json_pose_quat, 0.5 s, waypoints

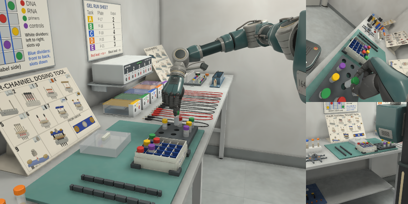R 393 -385 108, 0 0 -100, 30 95 0, 7, tips 15 31 124, 16 63 125, 6 44 68, -10 40 61, -21 40 55. Camera 420 603 439, 6 -96 -28, -100 -6 -2
{"arm": {"position": [0.393, -0.385, 0.108], "rotation": [0.002, 0.150, 0.989, 0.002], "gripper": 0.007, "thumb": [0.015, 0.031, 0.124], "index": [0.016, 0.063, 0.125], "middle": [0.006, 0.044, 0.068], "ring": [-0.010, 0.040, 0.061], "little": [-0.021, 0.040, 0.055]}}

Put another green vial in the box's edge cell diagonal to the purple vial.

{"arm": {"position": [0.421, -0.282, 0.149], "rotation": [0.001, 0.150, 0.989, 0.002], "gripper": 0.000, "thumb": [0.016, 0.043, 0.121], "index": [0.017, 0.053, 0.122], "middle": [0.006, 0.044, 0.063], "ring": [-0.010, 0.041, 0.058], "little": [-0.021, 0.042, 0.051]}}
